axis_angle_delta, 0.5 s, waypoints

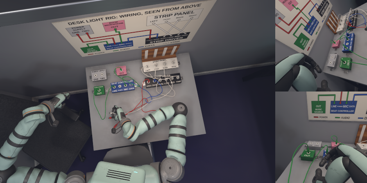R 425 43 128, 16 67 -72, 97 -23 -1, 1, tips 15 29 91, 15 50 92, 5 37 62. L 511 255 258, 0 0 -100, -82 58 0, 11, tips 14 -23 90, 14 -57 91, 5 -36 62. Base. Camera 356 -116 1150, 17 -1 -99, -14 -99 -2

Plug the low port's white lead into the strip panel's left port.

right position: 0.0 0.3 -10.0; rotation: 0.43 -0.81 0.41 0.4; gripper: 0.9; thumb: -0.1 -0.6 0.0; index: -0.1 0.6 0.0; middle: -0.1 0.0 0.0
left position: 0.0 0.0 0.0; gripper: 1.2; thumb: 0.0 0.0 0.0; index: 0.0 0.0 0.0; middle: 0.0 0.0 0.0
